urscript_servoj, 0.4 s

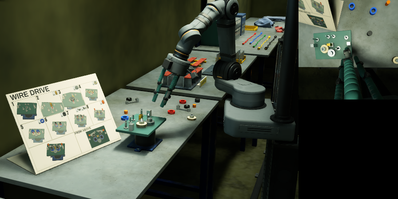R joints 53 -104 1 122 -32 47 26, 422 105 162, 36 11 -92, 43 -90 6, 41. Torso joints 717. Base. Camera 181 1736 699, 17 -94 -31, -98 -18 1
servoj([0.9221, -1.8144, 0.0129, 2.1279, -0.5524, 0.8164, 0.4454])
rq_move(173)
set_torso([0.717])
set_base([0.000, 0.000, 0.0000])

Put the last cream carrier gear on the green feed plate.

servoj([0.9884, -1.8149, -0.0322, 2.1739, -0.5214, 0.8955, 0.6158])
set_base([0.000, 0.000, -0.0002])
